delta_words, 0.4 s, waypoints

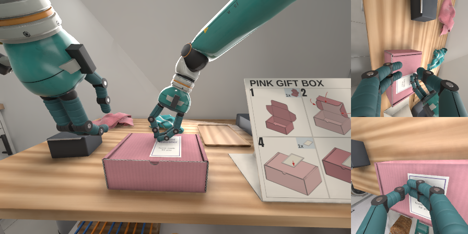R -48 147 343, -41 91 2, 91 41 -2, 0, tips 0 -6 144, 12 3 146, -12 5 145. L -149 62 237, 0 78 62, 1 -62 78, 30, tips 0 24 146, 12 -23 146, -12 -23 147. Base. Head 0 15. Camera 249, 0 26 97, 100 0 0

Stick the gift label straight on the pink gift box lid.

R left 1 near 2 tipaway 0t500501499i500498500m500500500 L left 73 up 34 away 2 tipnear 5 open 1t500500500i500500500m500499500 B500500500
